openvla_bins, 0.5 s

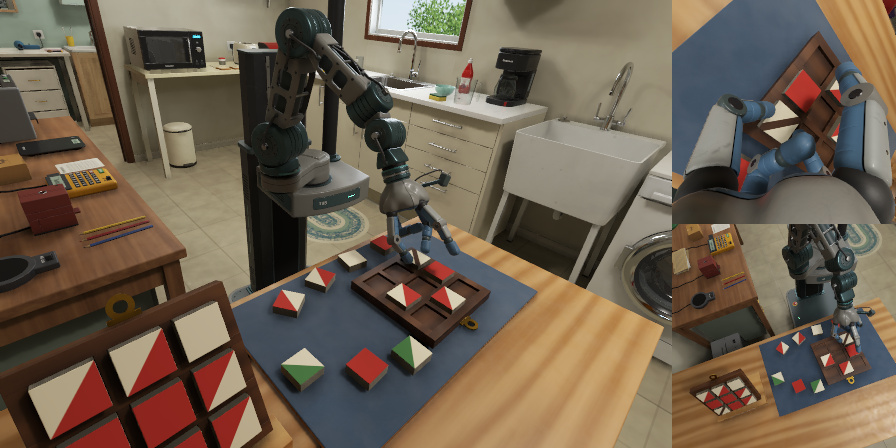R 178 59 788, 27 96 8, -75 26 -61, 41, tips 0 -29 157, 94 0 157, 0 31 160, 23 0 99. Base. Camera 494, 6 -86 -51

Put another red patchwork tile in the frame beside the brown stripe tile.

120 109 129 128 128 128 59 128 128 129 128 128 128 128 128 128 128 128 128 128 128 128
